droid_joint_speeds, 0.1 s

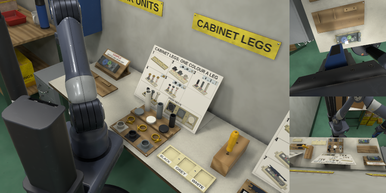R joints -41 41 64 0 75 59, 464 346 214, 0 -1 -100, -31 -95 1, 42. Torso joints 502. Base. Camera -510 -396 877, 75 24 -62, 33 -94 4

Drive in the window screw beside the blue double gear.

[0.00, 0.04, 0.03, 0.00, -0.06, 0.04, 0.71, 0.000, 0.000, 0.000, 0.00]
